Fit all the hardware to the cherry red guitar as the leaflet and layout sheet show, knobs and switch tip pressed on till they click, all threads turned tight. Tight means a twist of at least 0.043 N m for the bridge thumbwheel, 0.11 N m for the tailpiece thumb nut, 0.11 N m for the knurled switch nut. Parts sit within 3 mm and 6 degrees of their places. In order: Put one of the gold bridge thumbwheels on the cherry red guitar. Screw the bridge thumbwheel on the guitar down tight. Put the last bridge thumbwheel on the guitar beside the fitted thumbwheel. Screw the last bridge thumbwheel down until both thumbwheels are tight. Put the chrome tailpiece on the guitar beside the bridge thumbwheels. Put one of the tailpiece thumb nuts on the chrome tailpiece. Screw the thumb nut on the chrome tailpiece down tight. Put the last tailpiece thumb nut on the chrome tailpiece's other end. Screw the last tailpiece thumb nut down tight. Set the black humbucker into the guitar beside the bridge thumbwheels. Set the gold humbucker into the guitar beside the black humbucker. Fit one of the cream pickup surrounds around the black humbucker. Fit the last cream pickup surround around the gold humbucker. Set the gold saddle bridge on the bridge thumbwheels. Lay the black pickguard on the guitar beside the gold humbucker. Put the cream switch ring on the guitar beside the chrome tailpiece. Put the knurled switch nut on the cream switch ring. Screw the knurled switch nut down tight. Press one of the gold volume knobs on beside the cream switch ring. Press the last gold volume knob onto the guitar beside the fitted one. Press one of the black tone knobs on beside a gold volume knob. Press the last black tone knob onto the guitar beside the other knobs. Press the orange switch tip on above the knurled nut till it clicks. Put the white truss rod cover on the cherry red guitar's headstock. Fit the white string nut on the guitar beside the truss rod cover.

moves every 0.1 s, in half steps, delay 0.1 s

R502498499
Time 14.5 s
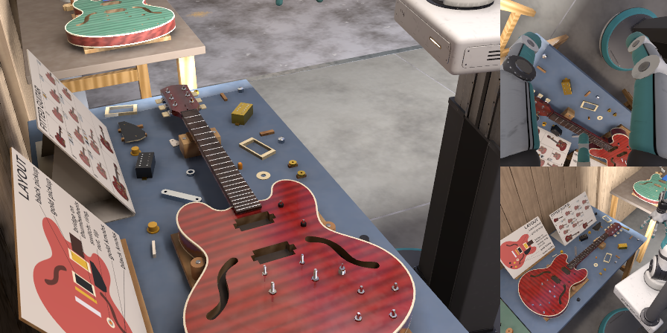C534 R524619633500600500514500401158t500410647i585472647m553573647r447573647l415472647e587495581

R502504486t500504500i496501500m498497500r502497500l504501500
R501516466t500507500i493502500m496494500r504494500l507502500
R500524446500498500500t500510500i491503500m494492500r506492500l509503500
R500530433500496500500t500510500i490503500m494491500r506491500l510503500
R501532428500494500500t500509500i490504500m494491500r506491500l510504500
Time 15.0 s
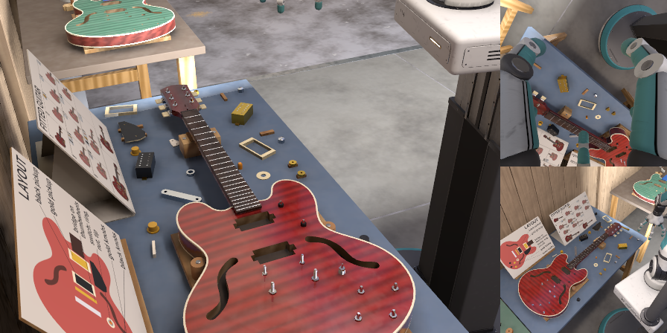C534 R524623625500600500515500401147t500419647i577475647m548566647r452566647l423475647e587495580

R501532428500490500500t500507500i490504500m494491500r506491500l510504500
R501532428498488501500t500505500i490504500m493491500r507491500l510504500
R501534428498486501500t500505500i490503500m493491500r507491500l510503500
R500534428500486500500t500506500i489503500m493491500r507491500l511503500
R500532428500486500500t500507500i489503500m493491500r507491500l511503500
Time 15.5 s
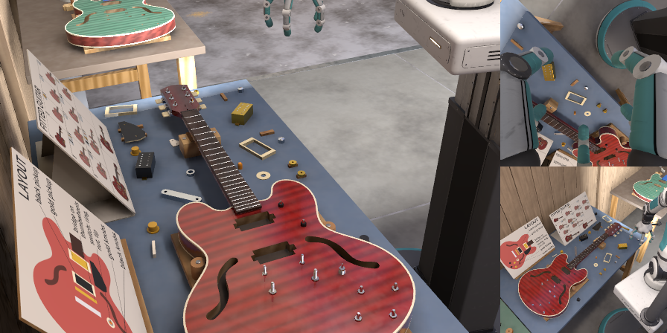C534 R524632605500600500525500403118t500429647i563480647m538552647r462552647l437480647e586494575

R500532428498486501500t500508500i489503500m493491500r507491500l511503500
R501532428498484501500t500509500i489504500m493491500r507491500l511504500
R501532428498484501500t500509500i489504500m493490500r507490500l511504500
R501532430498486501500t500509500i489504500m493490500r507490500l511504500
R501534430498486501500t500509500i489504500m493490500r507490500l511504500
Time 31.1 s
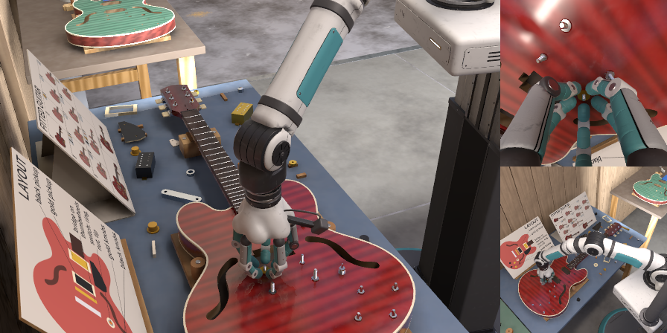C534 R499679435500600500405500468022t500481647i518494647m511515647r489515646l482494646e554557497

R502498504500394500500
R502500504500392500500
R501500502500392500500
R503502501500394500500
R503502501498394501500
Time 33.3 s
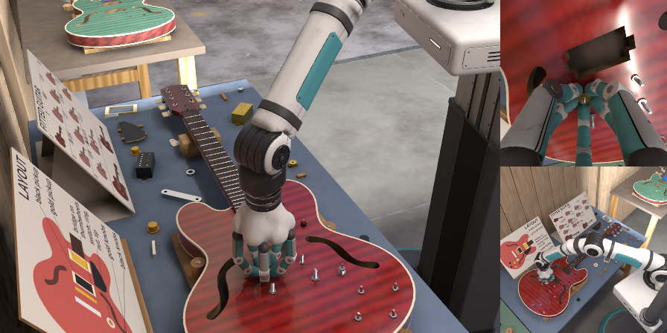C534 R499681435500600500549500413016t500484646i515495647m509513646r491513647l484495646e554558497

R501496502500610500500
R501496502500610500500r505494496
R501496502500610500500i491504495
R501496502500610500500l507500497
R502496504500608500500
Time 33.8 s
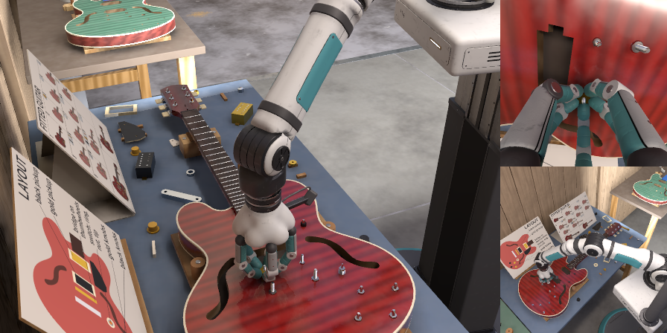C534 R499682435500600500453500412014t500485646i514495647m509512646r491512646l485496646e554559497

R502496504498608501500
R502496504498610501500
R502496504500610500500
R501496502500610500500
R501496502500610500500
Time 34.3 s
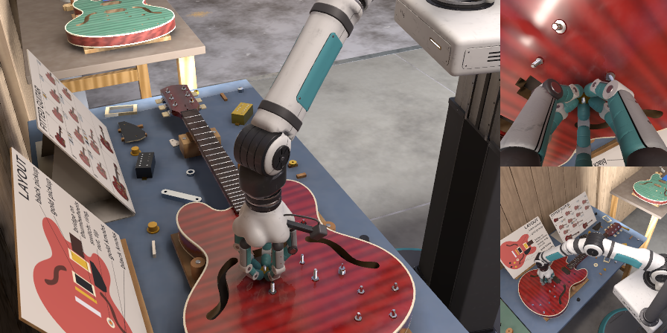C534 R499682435500600500400500492014t500485646i514495647m509512646r491512646l486495646e554558497

R502496504500610500500
R502496504500608500500
R502496504500608500500m495496497l508500496
R502496504500610500500
R502496504500610500500
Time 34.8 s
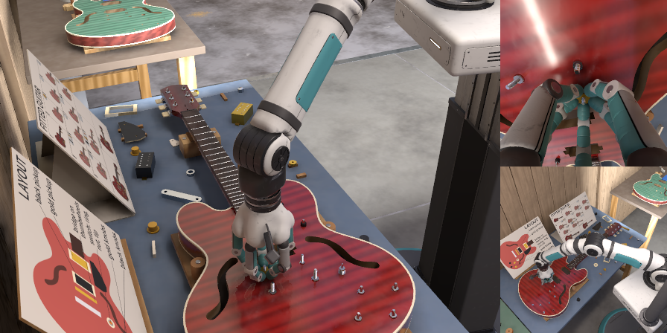C534 R499682435500600500440500580014t500485646i514495647m509512646r491512646l485495646e553559497

R502496504500610500500
R502496504501606502500
R502496504501588502500
R503496501500564500500
R501496502498536501500
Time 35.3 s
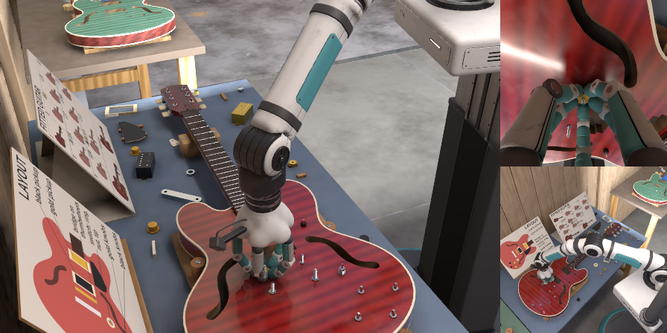C534 R499682435500600500530500595014t500485646i514495646m508512646r491512646l486495646e554559497

Rm497495497r505495497l508502496
Rt500503499i494503496m499497498r504497498l505501497
hold
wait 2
R504494503
hold
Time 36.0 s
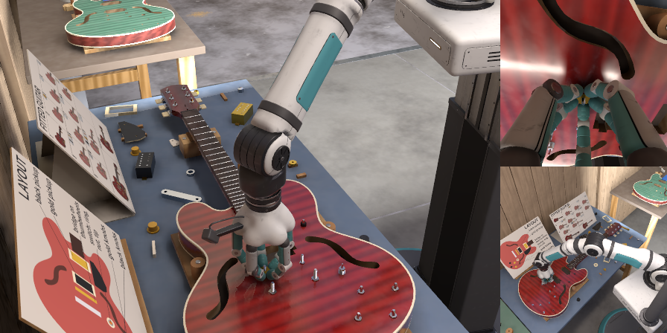C534 R499682435500600500544500590015t500485646i514496646m509513646r490513646l485495646e554558497

hold
R502494504500496500500t500502498i495502497r503497498l504500498
R502494504500490500500t500501499i498501499m499499499r501499499l501500499
R502494504500474500500t500499500i501500500m500501500r500501500l499500500
R504492503500456500500m501501500r500501500
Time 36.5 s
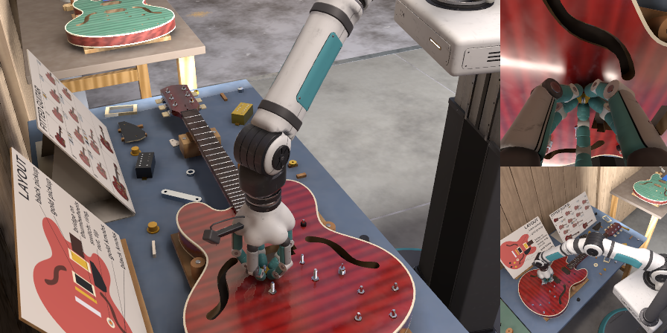C534 R499681435500600500539500592016t500484646i515496646m509513645r490513646l485494646e554558497

R504492503500430500500t500499500m501501500r500501500l499500500
R504494503500408500500t500499500i501499500m501501500r499501500l499500500
R502494504500396500500i502499500
R501492502500394500500t500498500r499501500
R501492502500394500500m501501501l499500501
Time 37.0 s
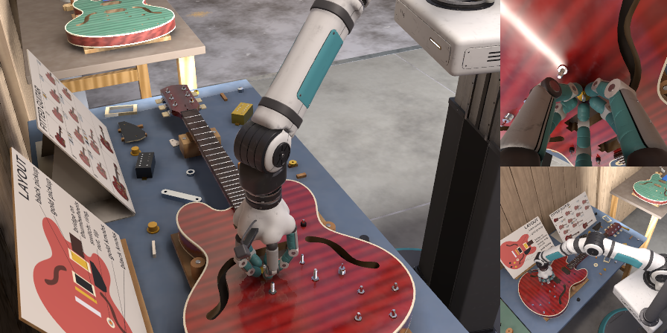C534 R499680435500600500465500594019t500483646i516495646m510514645r490515647l484495646e554557497

R502492504500394500500
R502494504500394500500m501501501l499500501
R502496504500394500500l499500500
R502498504500394500500
R503498501500394500500
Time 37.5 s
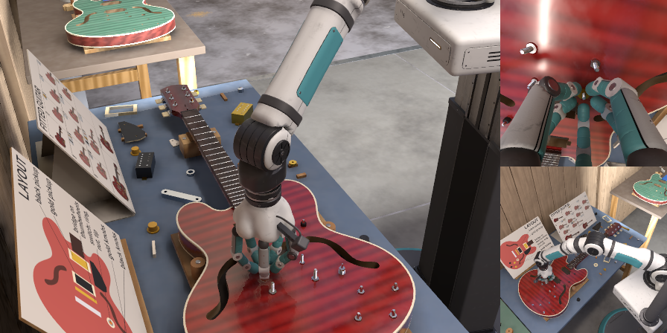C534 R499679435500600500403500524021t500482646i517495646m511515646r489515647l482494647e554557497

R503498501500394500500i501500500
R504498503500394500500
R502498504500394500500
R501498502500394500500
R501498502500394500500
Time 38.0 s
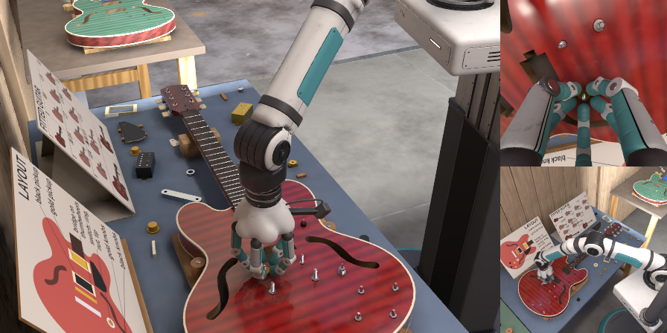C534 R499679435500600500426500433021t500482646i518495646m511515646r489515647l482494646e554557497

R502500504500392500500
R502502504500392500500
R502502504500394500500
R503502501500394500500
R503502501498394501500
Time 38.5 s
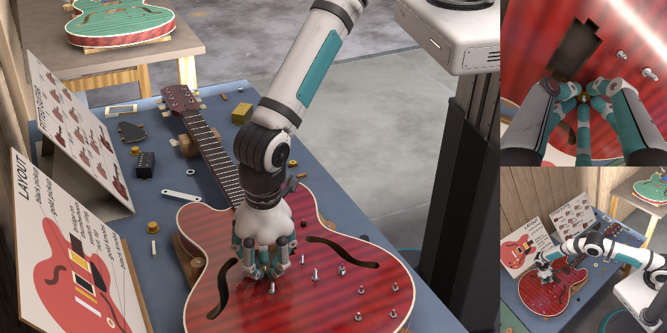C534 R499680435500600500515500401021t500482646i518495646m511515646r489515647l482494646e554558497

R501502502498398501500
R502498504500418500500
R502498504500442500500
R503498501500470500500
hold
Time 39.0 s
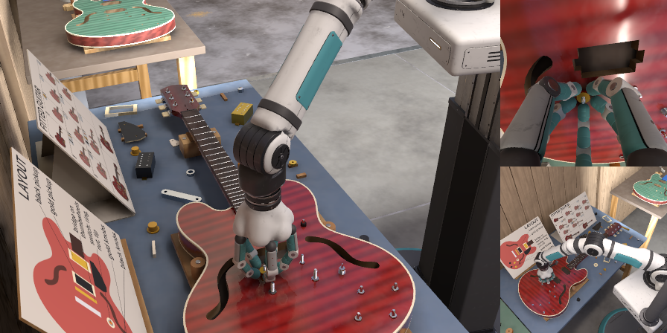C534 R499681435500600500577500437021t500482646i518495646m511515646r489515647l482494646e554558497

hold
R502496504
Rt500501500i499500500m499499500r501499500l501500500
R501498502500506500500t500504500i496501500m497496500r503496500l504501500
R501498502500514500500
R502498504500532500500t500504500i496501500m498497500l504501500
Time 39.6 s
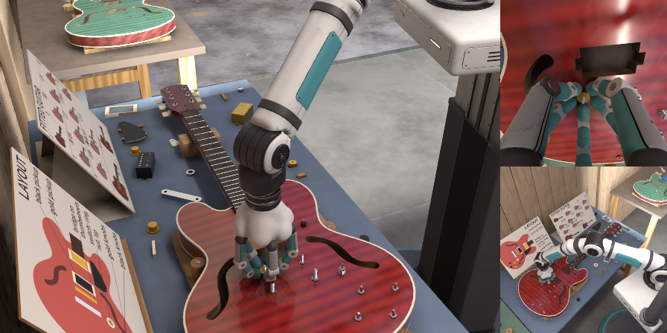C534 R499681435500600500577500436019t500483646i517495646m510514647r490514647l483495646e554558497

R502496504500550500500t500501499i498500498m498497498r502498498l503501498
R502498504500574500500t500504497i494502496m495493495r504494495l507502495
R502498504501594502500t500505496i493502495m494492494r505492494l508503494
R502498504501602502500i495502497m494493495r504493495l507502496
R502498504500604500500t500503499i497501499m495495496r503495497l504502498
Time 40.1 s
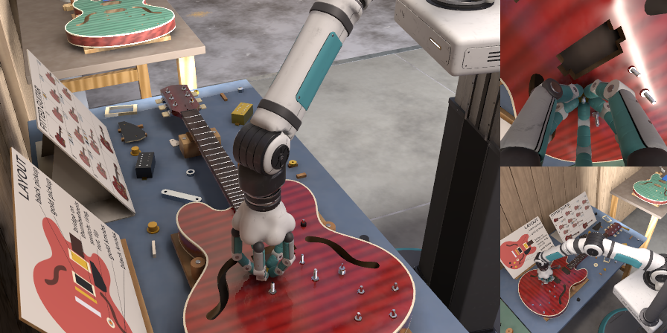C534 R499681435500600500533500406013t500486645i513496645m509512646r492512646l486495645e554558497

R502500504500604500500t500501500i498501499
R502502504500604500500m497497498
R502502504500604500500i498501498m497496497r502497498l503501498
R503502505500606500500t500501499i497501498r502496498l504501498
R503502505500606500500m496496497
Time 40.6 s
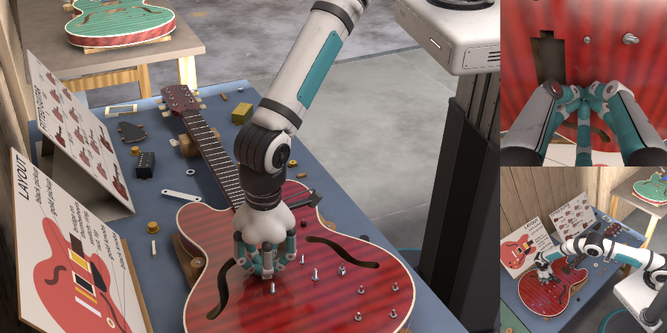C534 R499680435500600500442500419008t500488644i511496643m508510645r494509644l489496644e554558497

R502502504500604500500
R504502503500604500500
R504502504500604500500
R504502504498604501500
R504502503500604500500
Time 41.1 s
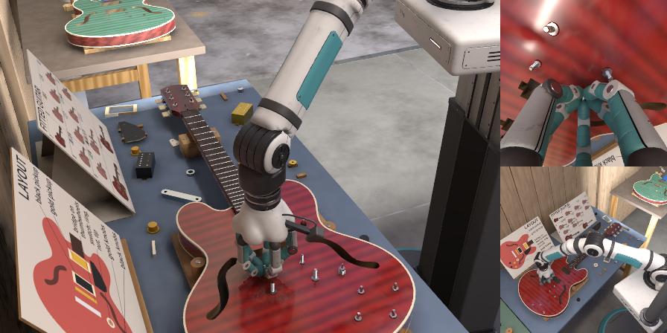C534 R499680435500600500400500502008t500487644i511496643m507509644r494509644l489496644e554558497

R504502503500604500500
R504502503500604500500
R504502503498604501500
R504502503500604500500
R504502503500604500500
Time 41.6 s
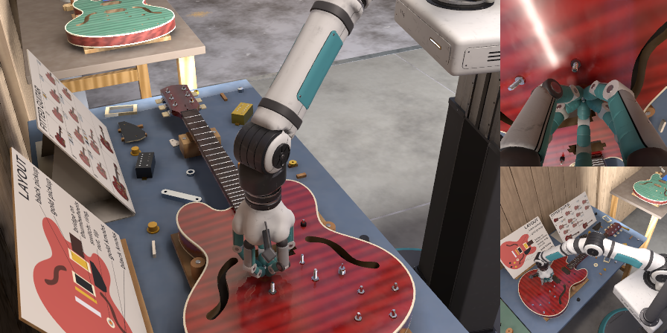C534 R499680435500600500444500583008t500487644i511496643m507509644r494509644l489496644e554558497

R503502501500606500500
R503502501498602501500
R501502502498584501500
R501502502500564500500
R501502502500536500500
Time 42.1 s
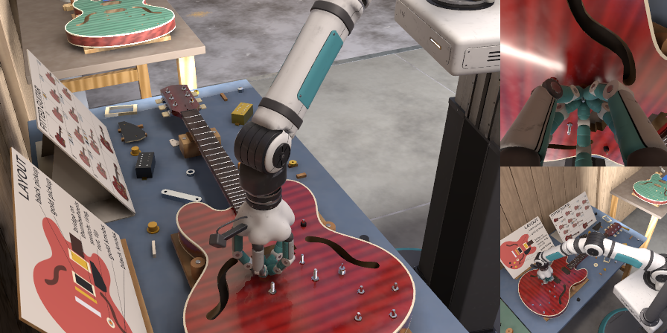C534 R499681435500600500530500595008t500487644i511496643m507509644r494509644l489496644e554558497

hold
hold
R501498502500500500500
hold
hold
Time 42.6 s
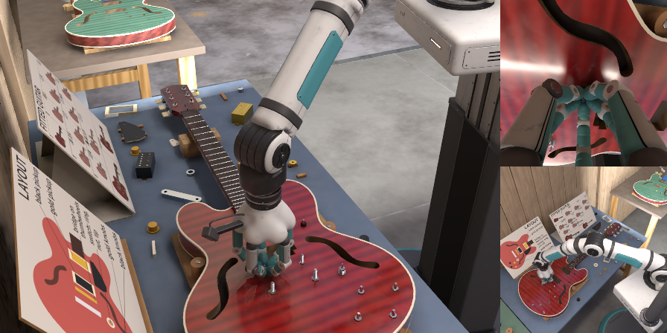C534 R499680435500600500546500589008t500487644i511496643m507509644r494509644l489496644e554558497

hold
R502498504500500500500
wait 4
R501500502498496501500t500501500i498501500m498498499r502498499l502501499
R501502502498488501500t500498501i502500501m501501500r499502500l498500500
R501502502500474500500t500495502i506498503m504505502r496505502l494499502
R501500502500456500500t500494503i507498503m505506503r496506503l493498503
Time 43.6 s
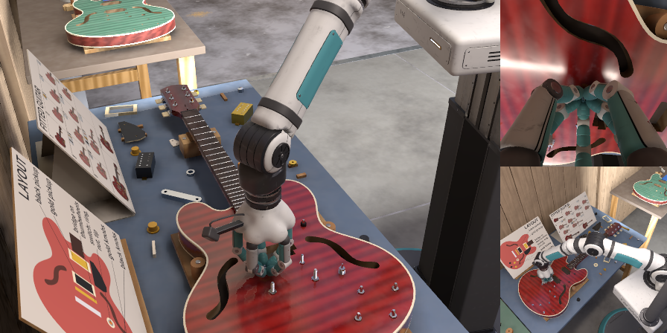C534 R499680435500600500542500591008t500487644i511496644m507509644r493509644l489496644e554558497

R504498503500428500500t500495502
R504494503500406500500l496499502
R504492503500394500500m501501500
R501492502498392501500l499500500
R501492502498392501500l501500500
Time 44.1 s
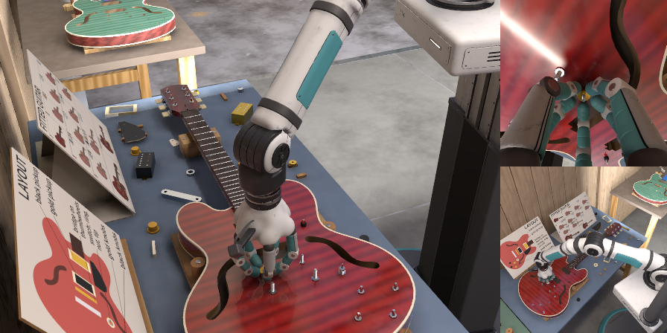C534 R499680435500600500475500597021t500481647i517494647m511515647r489515647l482494647e554558497

R502492504500392500500l501500500
R502494504500392500500
R502496504500392500500
R502498504500392500500
R503498501500392500500
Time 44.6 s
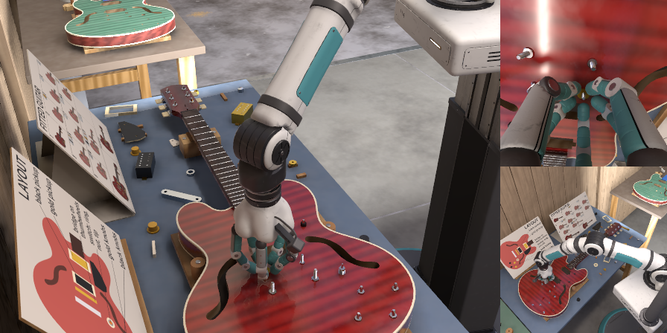C534 R499679435500600500405500532022t500481647i518494647m511515647r489515647l482494647e554557498

R503498501500394500500
R504498503500394500500
R502498504500392500500
R501496502500392500500
R501496502500392500500
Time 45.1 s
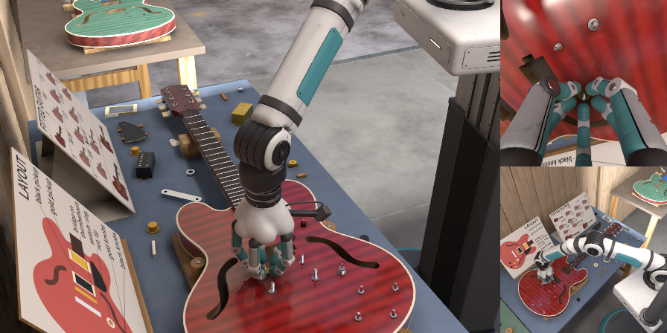C534 R499679435500600500421500438022t500481647i518494647m511515647r489515647l482494647e554557497

R502498504500392500500
R502498504500392500500
R502498504498392501500
R503498501498392501500
R503500501500392500500
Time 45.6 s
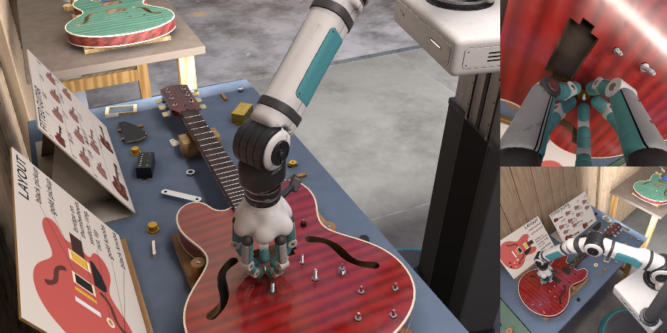C534 R499679435500600500509500400022t500481647i518494647m511515647r489515647l482494647e554557498

R503502501501392502500
R502502504500392500500
R502500504500392500500
R502500504500392500500
R501500502498392501500
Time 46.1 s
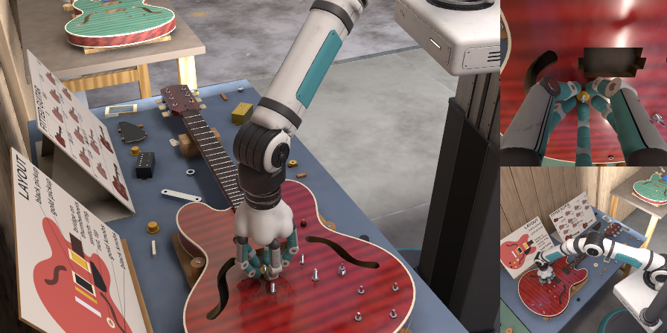C534 R499680435500600500589500454022t500481647i518494647m511515647r489515647l482494647e554558497

R501500502498394501500
R502500504500408500500
R504500503500432500500
R503498501500460500500
R501496502500484500500
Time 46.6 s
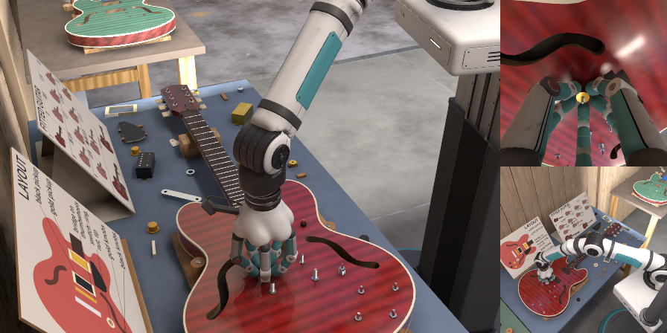C534 R499681435500600500593500537022t500481647i518494647m511515647r489515647l482494647e554558497

hold
R502498504498500501500
hold
hold
Rt500501500r501499500l501500500
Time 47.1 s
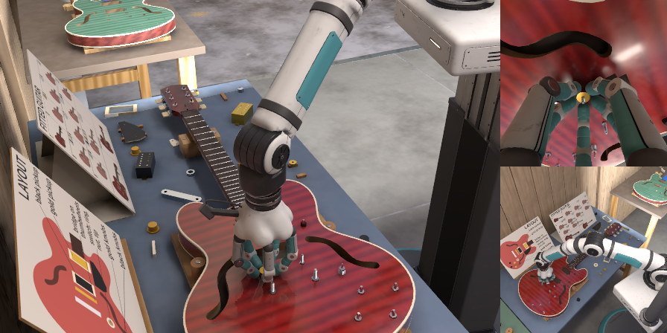C534 R499681435500600500590500544022t500481647i518494647m511515647r489515647l482494647e554558497

R501496502500506500500t500504500i496501500m497497500r503496500l504501500
R501496502500514500500t500506500i495502500m497496500l505502500
R504498503500532500500m497496500
R504498503500552500500t500502498i496501497m498497497r503496497l504502497
R502498504500576500500t500503497i495502496m497496496r504494495l506502496
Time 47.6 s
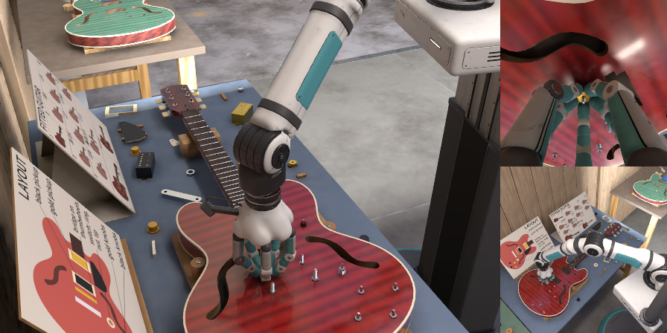C534 R499681435500600500595500533015t500485647i514495647m510513647r491513648l485495648e554558497

R502500504500594500500i497501497m497497497r503495496l504501496
R502498504500604500500t500504498i496502498m497497498r503494496l506501497
R502498504500606500500t500504498
R502500504500606500500l504501498
R502502504500606500500m498498499r502495498
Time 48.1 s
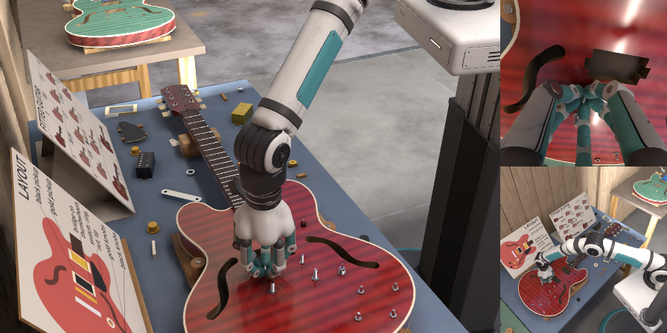C534 R499680435500600500587500451010t500487645i512496645m508510645r493510645l488496645e554558497

R502502504500606500500t500503499i496502498m497496498r503495498l505502498
R502502504500606500500i495502497m497496497r504494497l505502497
R502502504500606500500
R502502504499606498500t500503498i495502497m497496497l505502497
R502502504499606498500
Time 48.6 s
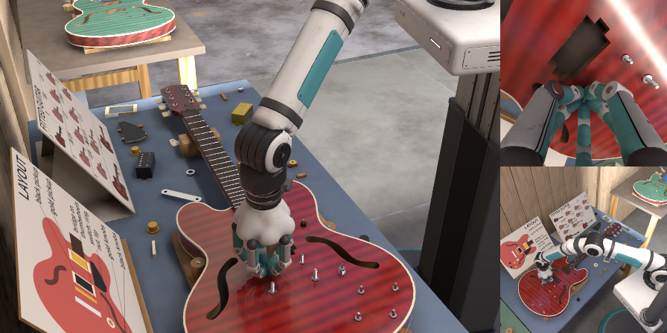C534 R499680435499600500509500400008t500488645i511496644m507509644r494509645l490497644e554558497

R502502504500606500500
R504502503502606499500
R504502503500606500500
R502502504500606500500
R502502504500606500500
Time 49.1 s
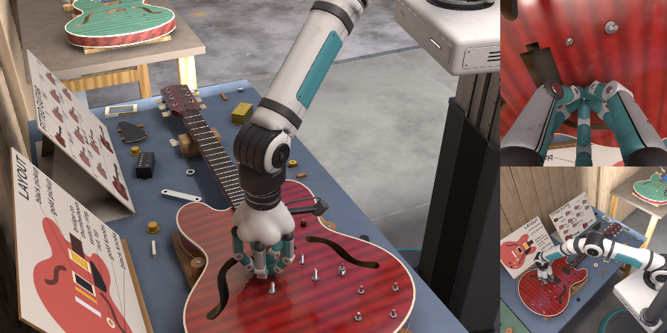C534 R499680435500600500422500437007t500488644i511496644m507509644r494509645l490496644e554558497

R502502504500606500500
R504502503500606500500
R504502503498606501500
R504502503498606501500
R502502504500606500500
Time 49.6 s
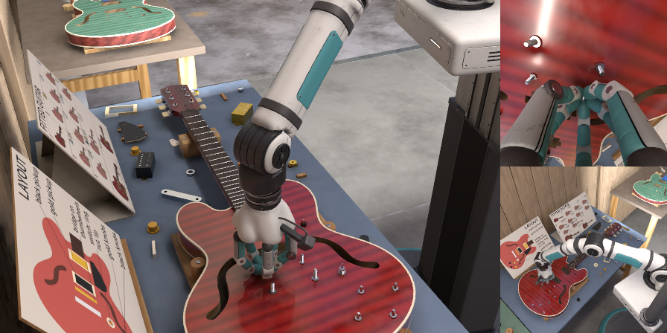C534 R499680435500600500404500529007t500488644i511496644m507509644r494509645l490497644e554558497

R502502504499606498500
R502502504500606500500
R502502504500606500500
R503502501500606500500
R501502502498606501500
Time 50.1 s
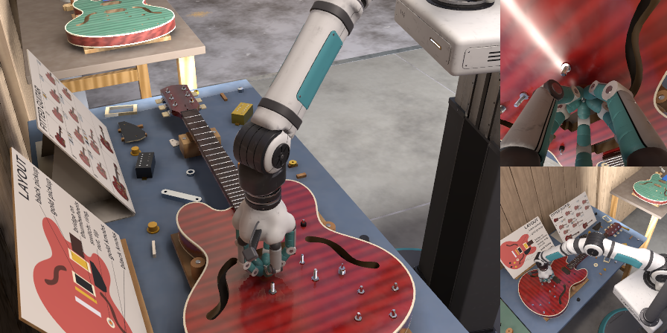C534 R499680435500600500471500596007t500488644i511496644m507509644r494509645l490496644e554558497

R502502504498594501500
R502502504500574500500
R501502502500546500500
R501502502501520502500
Rt500503499
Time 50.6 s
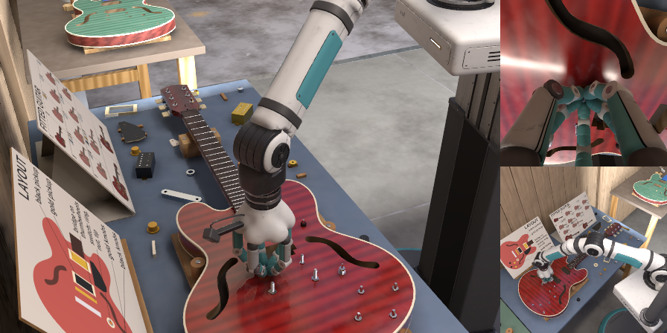C534 R499680435500600500543500590007t500488644i511496644m507509644r494509645l490496644e554558497

R502502504500500500500
hold
R501498502500500500500
hold
hold
hold
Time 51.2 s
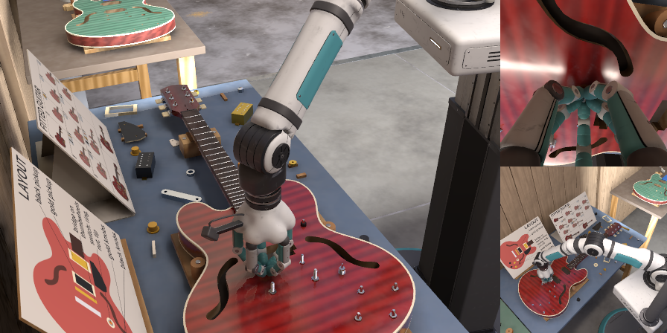C534 R499680435500600500546500589007t500488645i511496644m507509644r494509645l490497644e554558497

hold
R502498504500500500500
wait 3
R501500502500496500500t500502499m497497498
R502502504500488500500t500499499i499501499m499500499r501498498l501500499
R502500504498474501500t500495501i504499501m502504501r497503500l496499501
R502500504498456501500t500493502i507498502m504506503r495506502l493498502
R501496502500428500500l493498502
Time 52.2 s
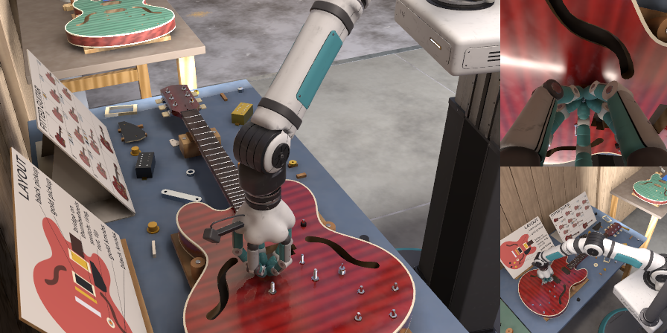C534 R499681435500600500537500593009t500487645i512496644m507510644r493509644l489496644e554558497

R503494501500406500500l493498502
R503490501500396500500l497499502
R502490504500392500500l499500500
R502492504500392500500
R502494504498394501500
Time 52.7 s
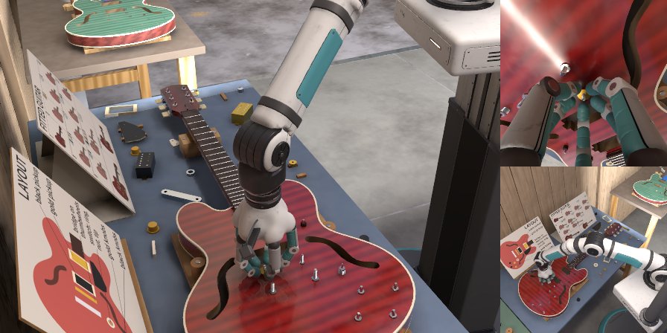C534 R499680435500600500457500590021t500481647i518494646m511515647r489515647l481494647e554557497

R503496501498394501500
R501498502500392500500
R502498504500392500500
R502498504500392500500
R502496504500392500500
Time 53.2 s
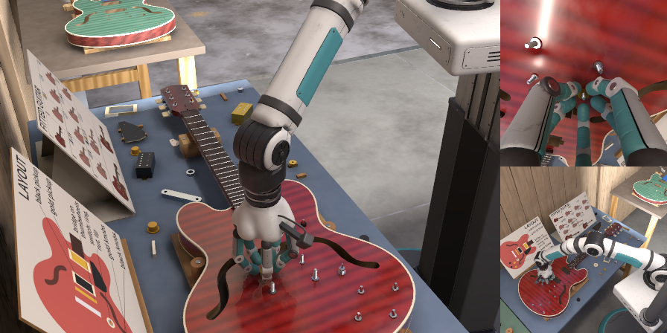C534 R499679435500600500401500513021t500481647i518494646m511515647r489515647l482494646e554557498

R504498503500392500500
R503498501500394500500
R501500502500394500500
R501500502500392500500
R502500504500392500500
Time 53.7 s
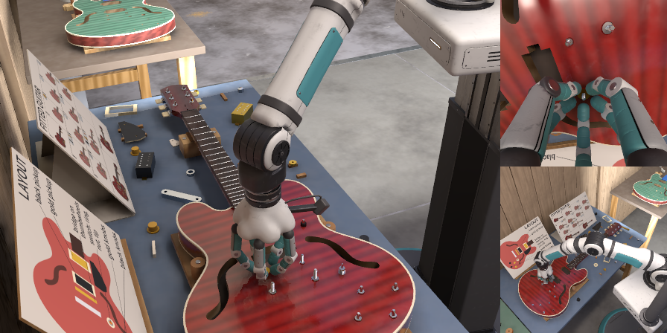C534 R499679435500600500434500425021t500481647i518494646m511515647r489515647l482494646e554557497

R504502503498392501500
R503502501498392501500
R501502502500394500500
R502502504501400502500
R502500504500422500500
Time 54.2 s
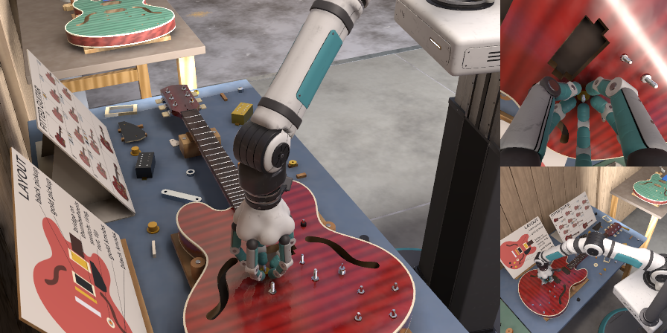C534 R499680435500600500527500404021t500481647i518494646m511515647r489515647l482494646e554558497

R503498501500448500500
R501498502500476500500
hold
hold
R502498504498506501500t500501500m499499500r501499500
